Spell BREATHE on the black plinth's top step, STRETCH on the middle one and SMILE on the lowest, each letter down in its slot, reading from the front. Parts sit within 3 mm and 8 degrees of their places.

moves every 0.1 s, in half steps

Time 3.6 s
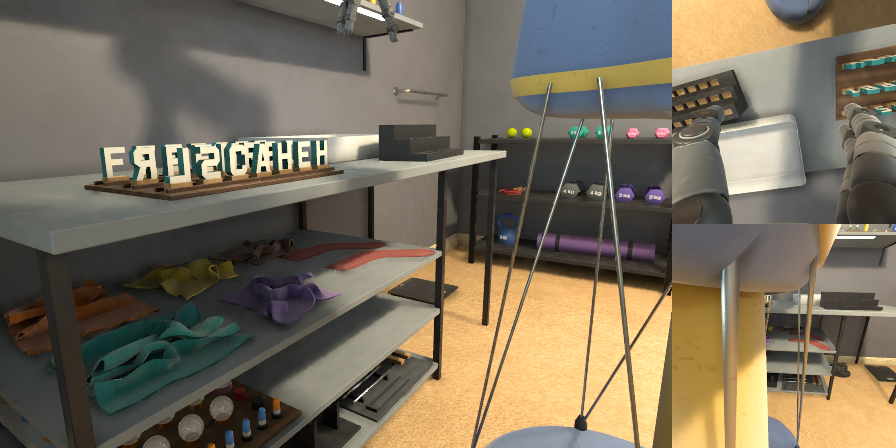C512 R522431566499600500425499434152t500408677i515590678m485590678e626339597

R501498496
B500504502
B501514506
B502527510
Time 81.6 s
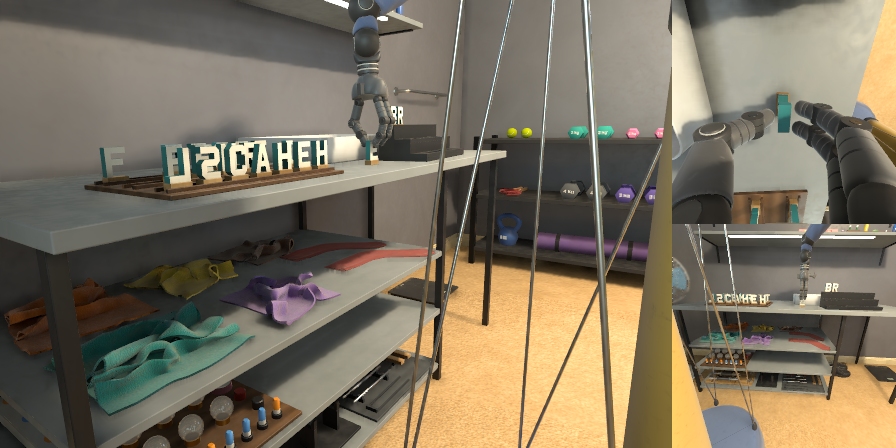C512 R522503576504600497579495439024t500476676i515523678m485522678e610359586

hold
Rt500504500i500495500m500494500
Rt500504501i500495500m500494500
Rt500504501i500495500m500494500
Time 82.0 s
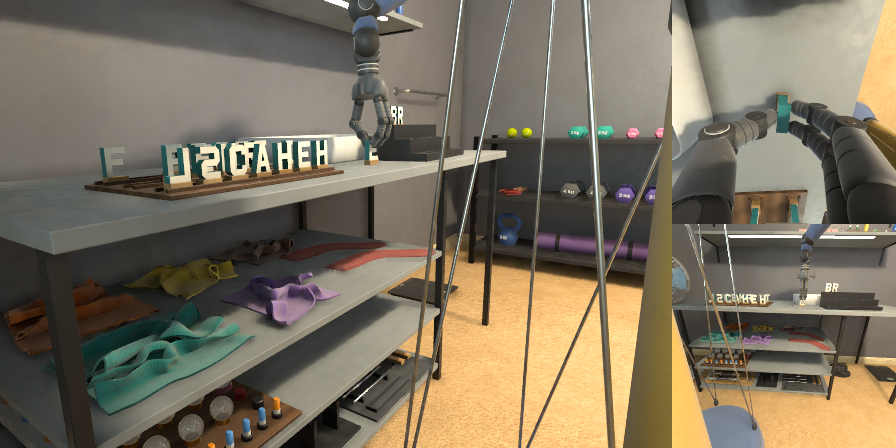C512 R522503576504600497579495439014t500480677i515518678m485516679e610359586

Rt500501500i500499500m500498500
Rt500505497i500497498m500496498
Rt500509495i500494497m500493496
Rt500512495i500491497m500491496
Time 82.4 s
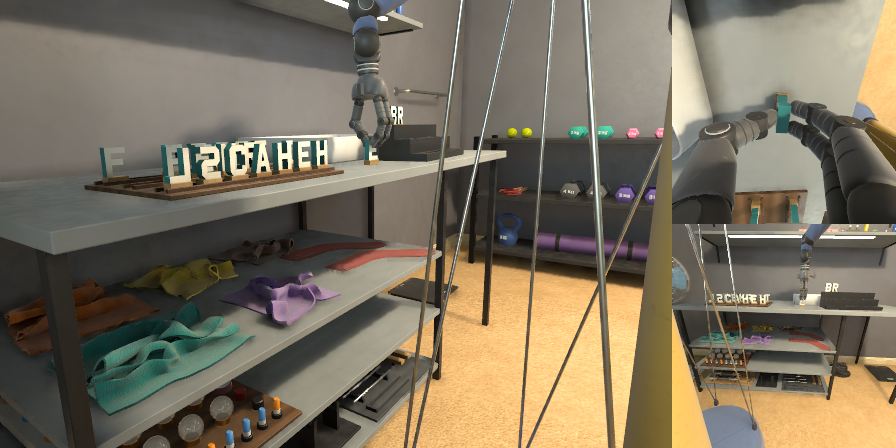C512 R522503576504600497579495439012t500481676i515516678m485514678e610359586

hold
R502486498
R504468503i500492497
R511446518e522468502
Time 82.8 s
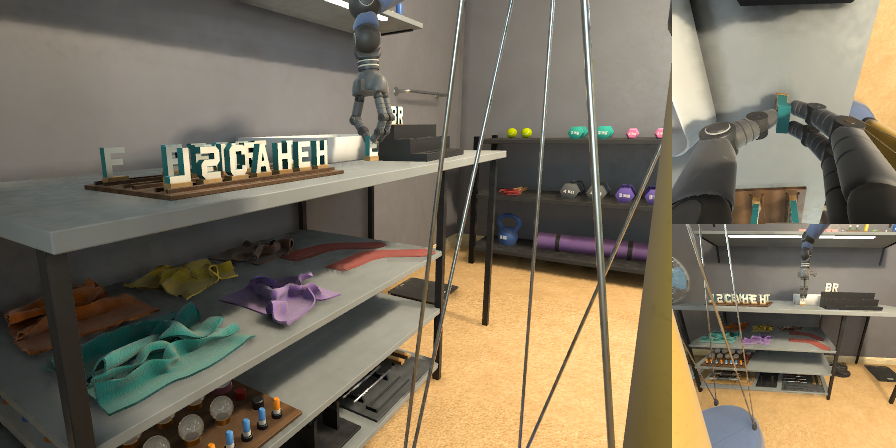C512 R523499577504600497579495439011t500481676i515516678m485514678e611358586

R520424538
R531410554
R535404565500498500500
R536402569
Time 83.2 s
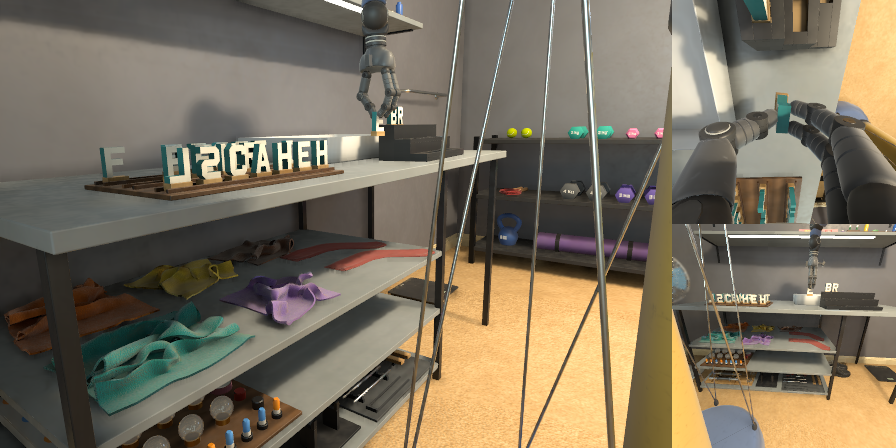C512 R529480590503600497580496440011t500481676i515516678m485514678e622348586

R534398569500496498500
R537398568
R538402570500496498500e534458492
R541414578500496498500e527462495
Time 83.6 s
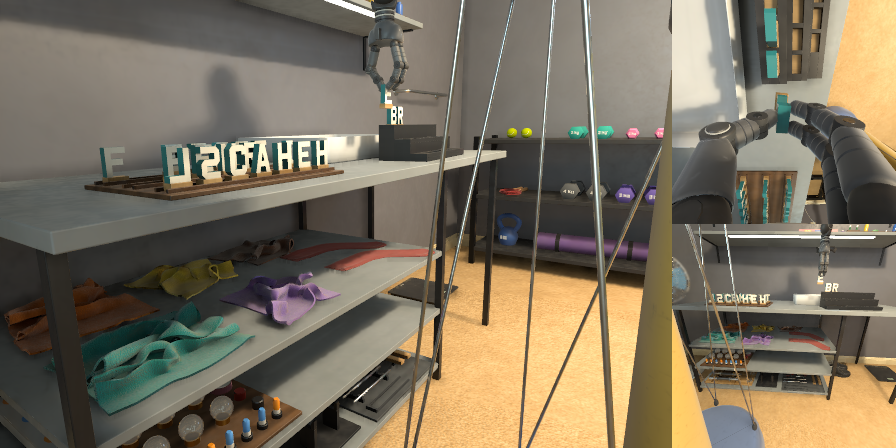C512 R537460606503600497582496442011t500481676i515516678m485514678e633339584

R547428590500494498500e523474494
R552452597e515484497
R557482602500496498500e498492500
R553500603500496498500e487482502
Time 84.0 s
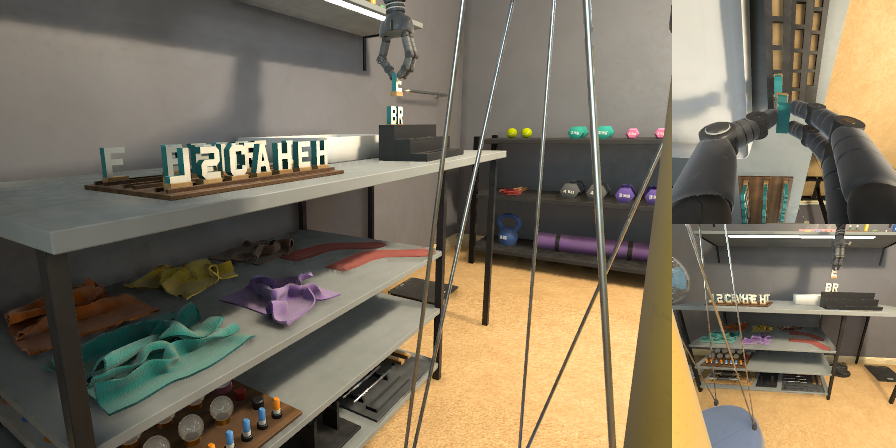C512 R548452628504600496583495445011t500481676i515516678m485514678e637335583

R548518594502496498500e479494504
R536530569e477512506
R527542543502498498500e479522506
R513554519e479526506
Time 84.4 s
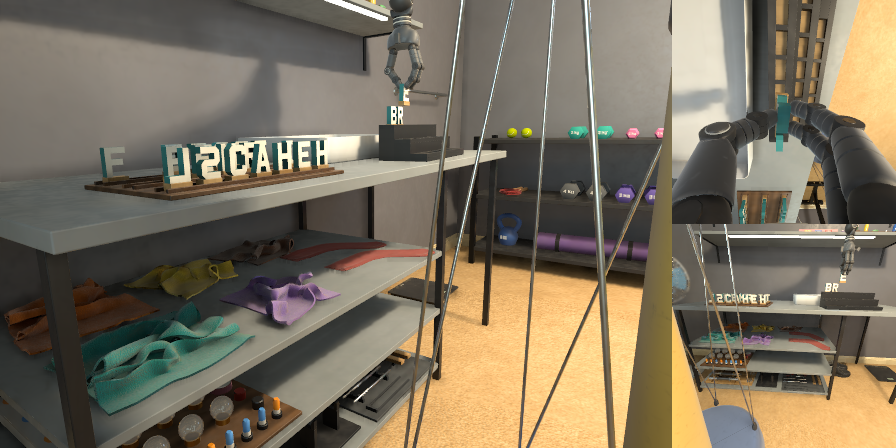C512 R555460642504600496584494447011t500481676i515516678m485514678e634335584

R504564501504498501500e481534505
R499562494e483538505
R497542493e486530501
R499522494
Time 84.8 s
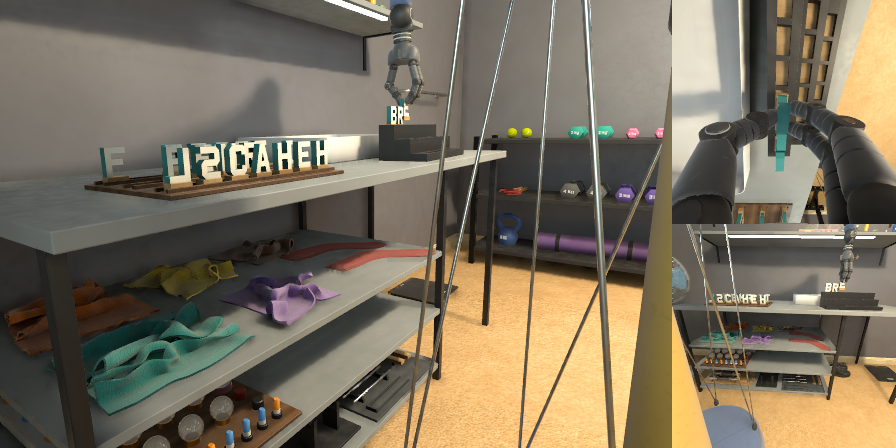C512 R555472642505600497585495447011t500481676i515516678m485514678e632340584

R499508494
hold
hold
R501498496
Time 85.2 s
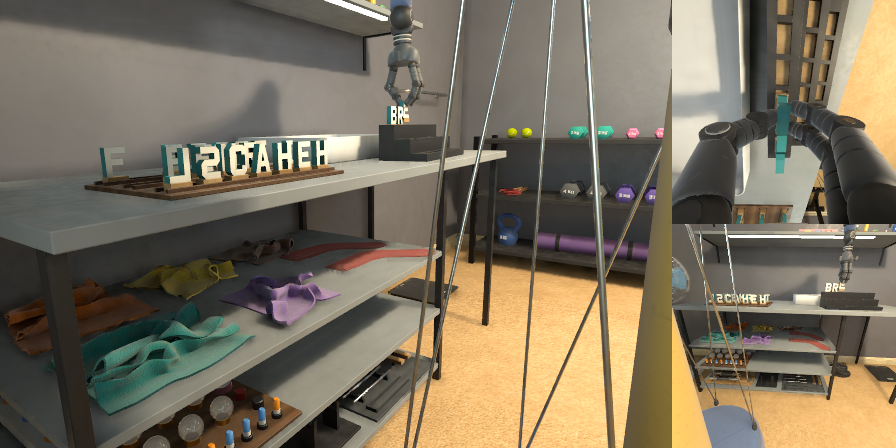C512 R555472642504600498585495447011t500481676i515516678m485514678e632341584

hold
hold
R503500496498494498500
R503504496499488496500
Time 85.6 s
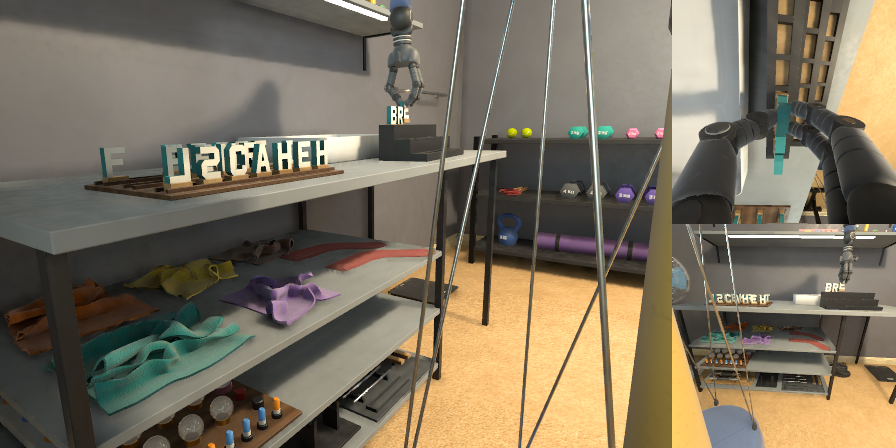C512 R555473642505600497586494450011t500481676i515516678m485514678e631341585

R500504498
R500502498
R503504496
R501508496
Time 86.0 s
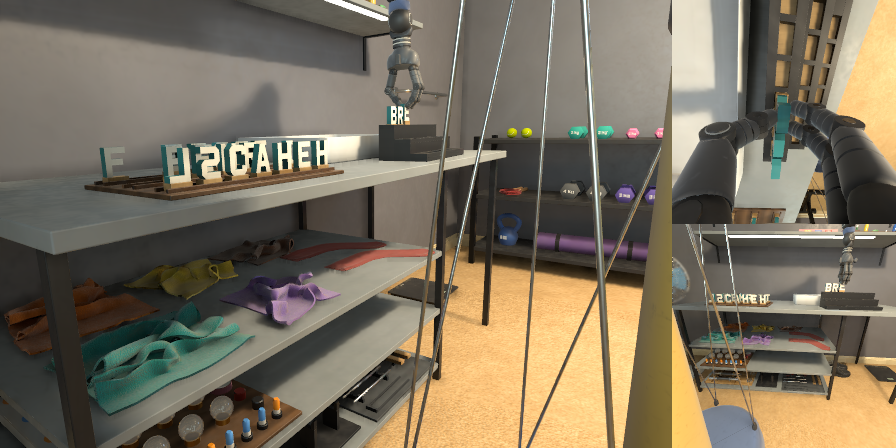C512 R555475642506600497587493452011t500481676i515516678m485514678e630342585

R501510496
R501510496
R500506498
hold
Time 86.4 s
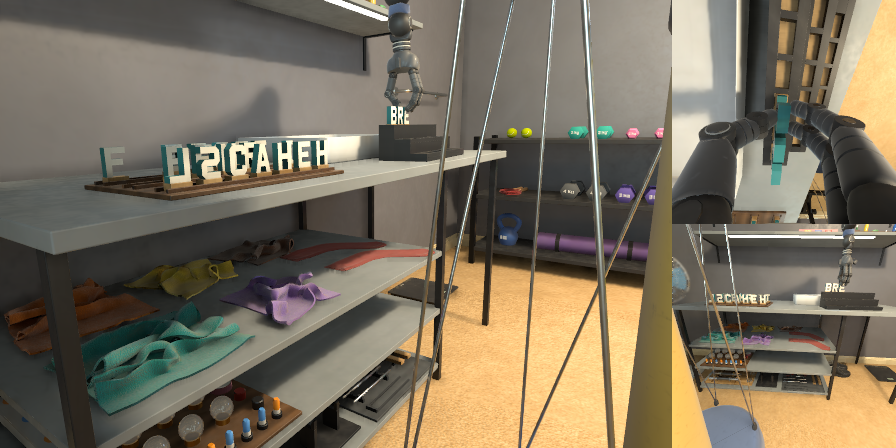C512 R555477642506600497587493452011t500481676i515516678m485514678e629343585

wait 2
Rt500506498i500496498m500496498
Rt500501500i500499500m500499500
Rt500498500i500501500m500501500
Rt500497500i500503500m500503500
Rt500496500i500504500m500504500
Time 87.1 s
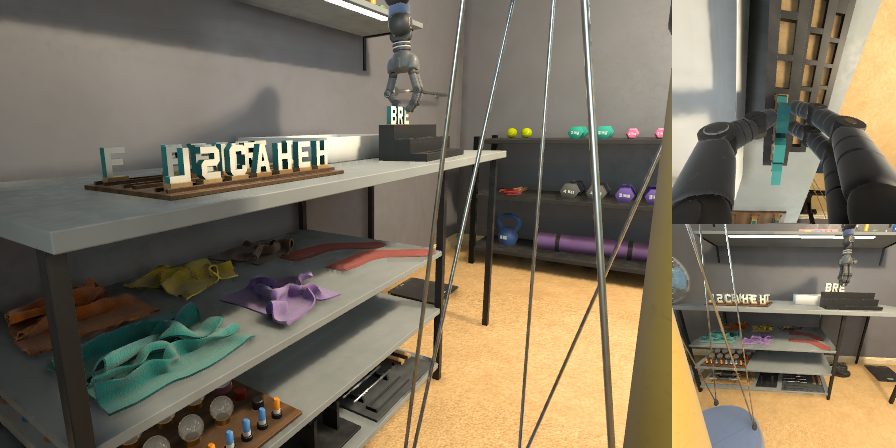C512 R555477642506600497587493452015t500479676i515517678m485516678e629343585

Ri500504500m500504500
Rt500499500i500504500m500505500
hold
hold
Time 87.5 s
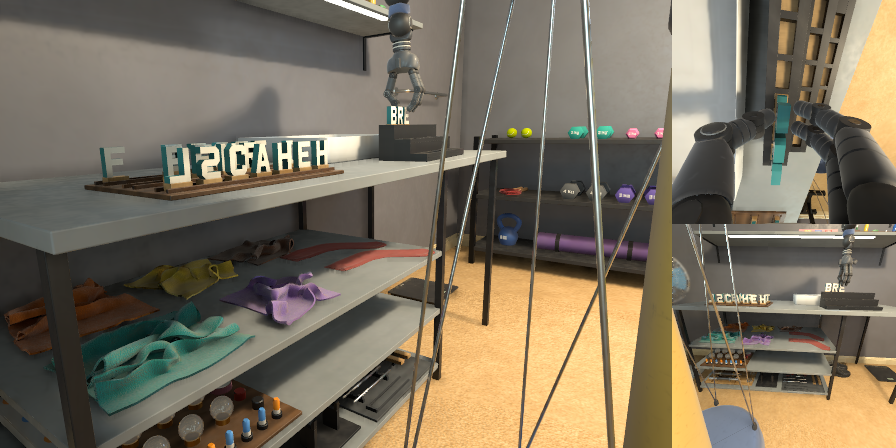C512 R555477642506600497587493452023t500477677i515522678m485521678e629343585

Rt500499500
R499486494
R496468489
R487456473
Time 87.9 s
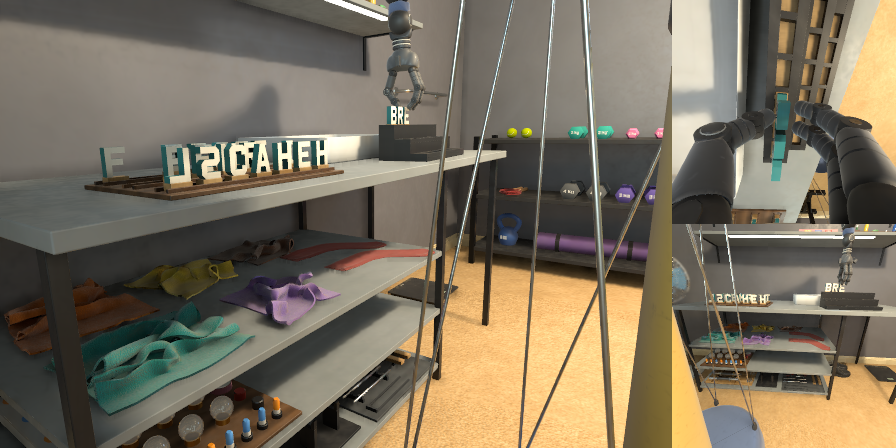C512 R555475641506600497587494452024t500476677i515523678m485522678e630342585

R473454448
R455462423
R443478398500502500500e486494501
R433492384e477494504
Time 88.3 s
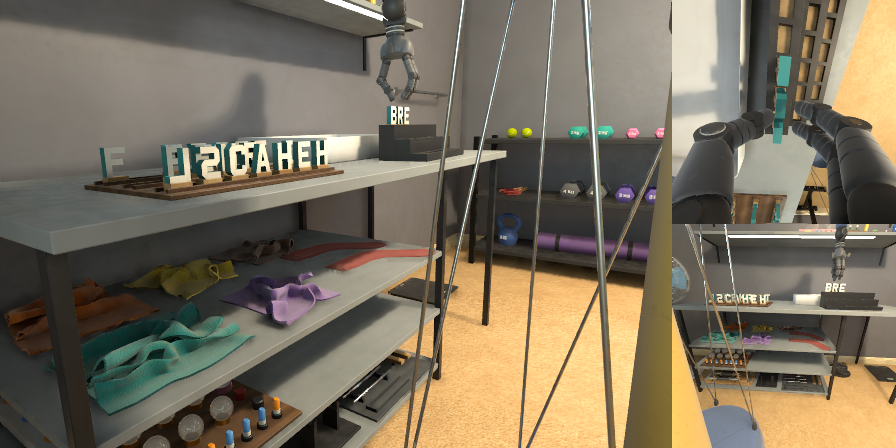C512 R547468626506600498587494451024t500476677i515523678m485522678e632339584

R430500380
R430506380498502500500
R432512380498504500500
R432512380498504502500e452508508
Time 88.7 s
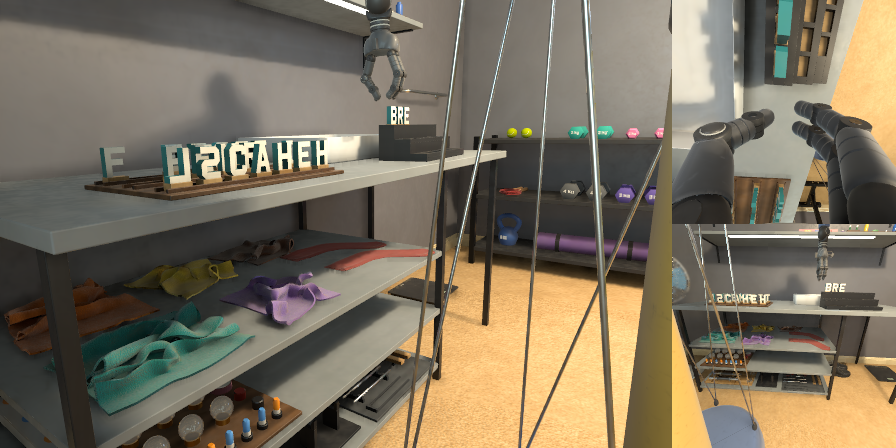C512 R532469601506600498586494450024t500476677i515523678m485522678e625340585

R432512380e444510506
R432510380498502502500e436512507
R432512380498504500500e432516508
R430510382e420514504
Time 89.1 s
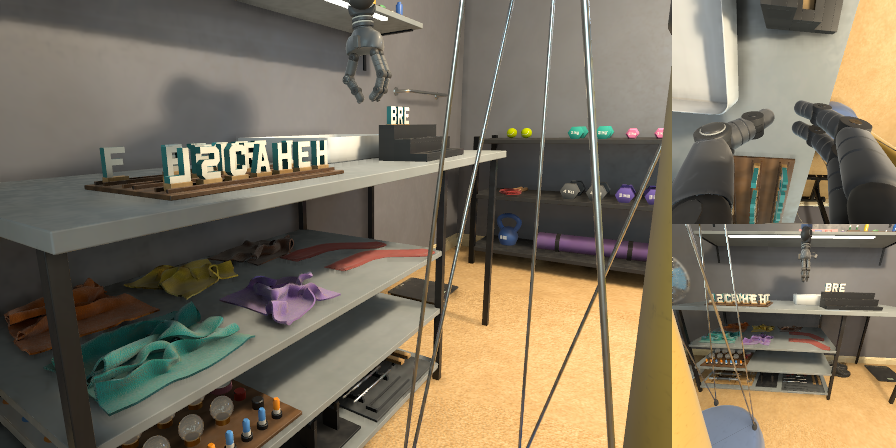C512 R518472575506600498585494448024t500476677i515523678m485522678e610341587

R434516381500502502500e421520500
R434512382500504502500e417516499
R434512382
R432512380498502500500
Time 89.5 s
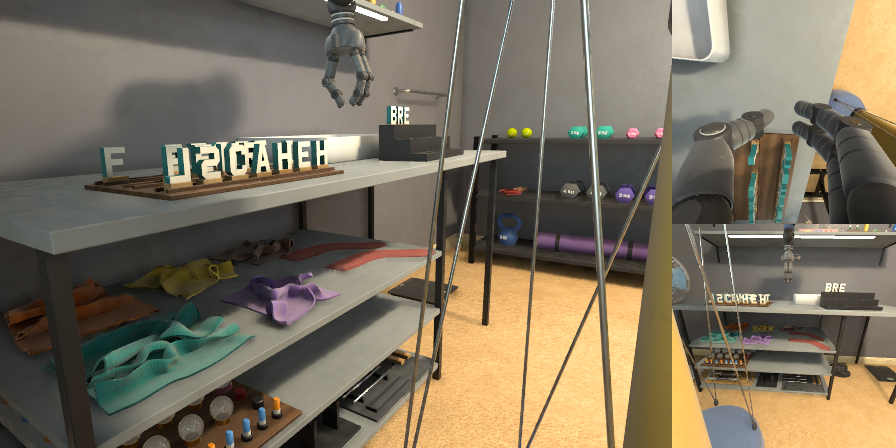C512 R504476550505600498584494446024t500476677i515523678m485522678e590345586

R430510380500502502500
R432512382500504502500e398526480
R434514382e395520475
R434514382500502502500e394522469
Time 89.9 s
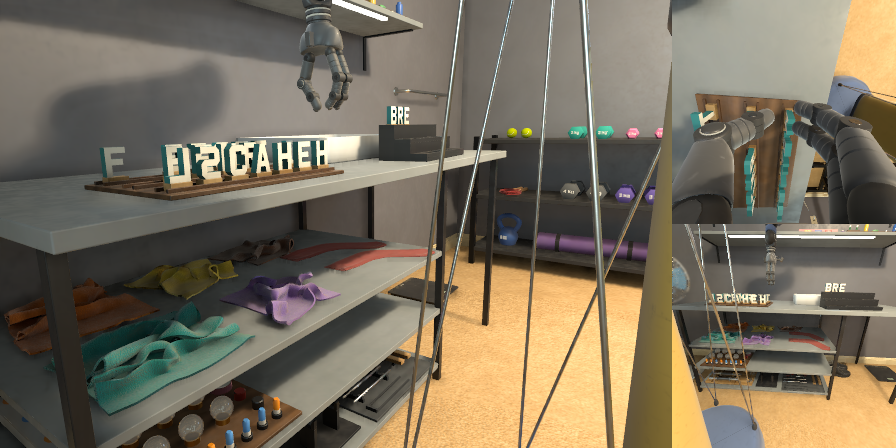C512 R489479524505600497583494444024t500476677i515523678m485522678e566350581

R432514382500502502500
R432514382
R434520381500502500500
R434520382500504500500e393534442
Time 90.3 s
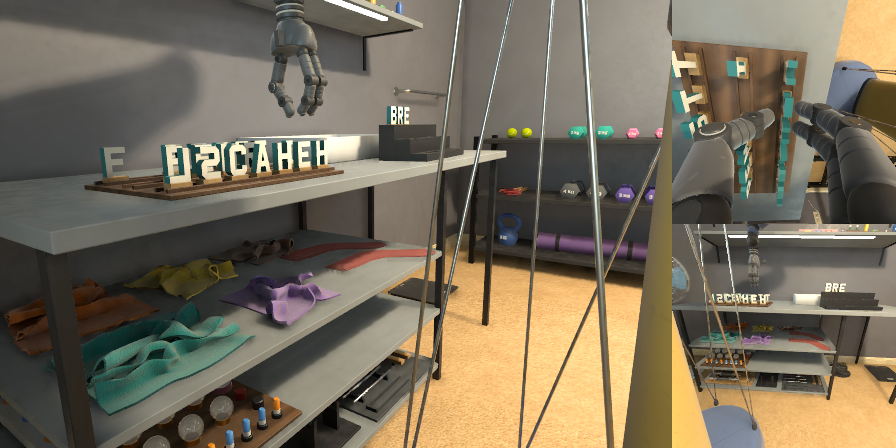C512 R475483499505600497582495443024t500476677i515523678m485522678e542357570

R434524382e399534439
R439526396500502502500e413538440
R449530410e429538445
R467530435e451528459
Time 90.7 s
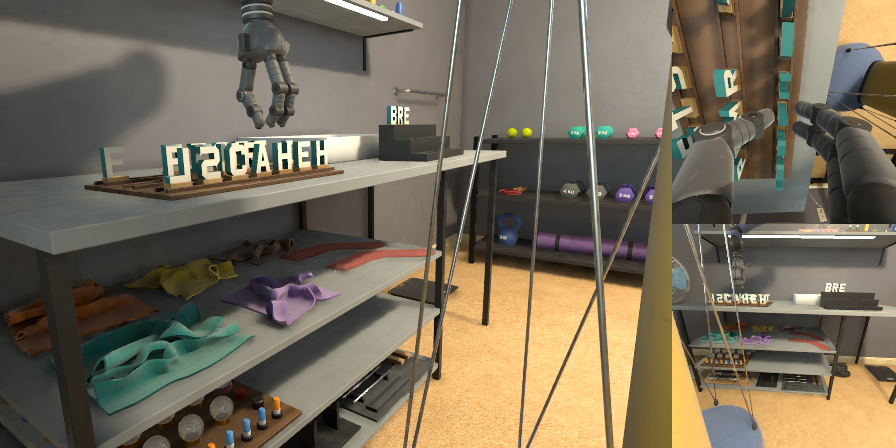C512 R462489476505600497581494441024t500476677i515523678m485522678e521364556

R480526462e474524475
R493516482
R497506493
hold
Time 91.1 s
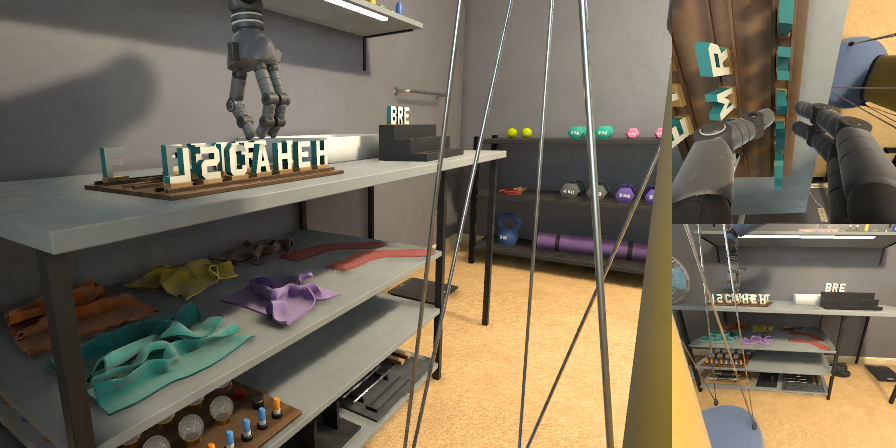C512 R460494471505600497581494441024t500476677i515523678m485522678e517367552

R500498498
hold
hold
R500502500
R500508502500502500500
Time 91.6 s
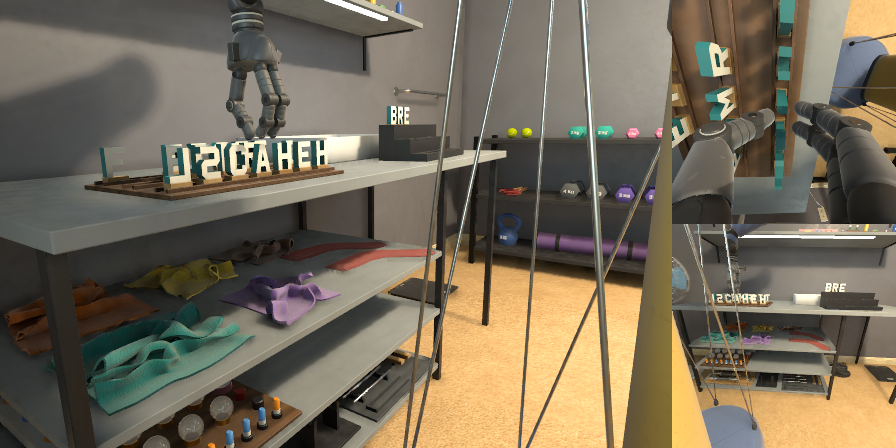C512 R460494471504600497581495441024t500476677i515523678m485522678e517368552

R500520502
R500530498
R501536496
R501536496
